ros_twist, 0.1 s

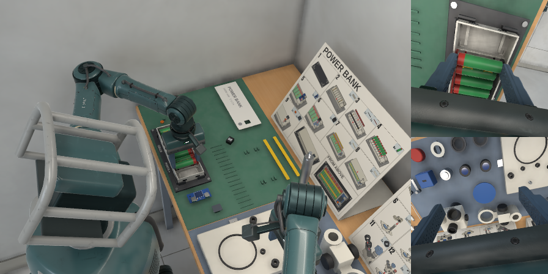R 376 -178 270, 0 0 -100, 0 100 0, 110. L 321 301 45, 0 0 -100, -100 0 0, 64. Base. Camera 85 -511 1125, 23 61 -76, 93 -36 -1

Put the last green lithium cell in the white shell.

right_twist: {linear: {x: 0.000, y: 0.000, z: 0.000}, angular: {x: 0.00, y: 0.00, z: 0.00}}
right_gripper: {position: 0.110}
left_twist: {linear: {x: 0.000, y: 0.000, z: 0.000}, angular: {x: 0.00, y: 0.00, z: 0.00}}
left_gripper: {position: 0.079}
cmd_vel: {linear: {x: 0.000, y: 0.000}, angular: {z: 0.00}}
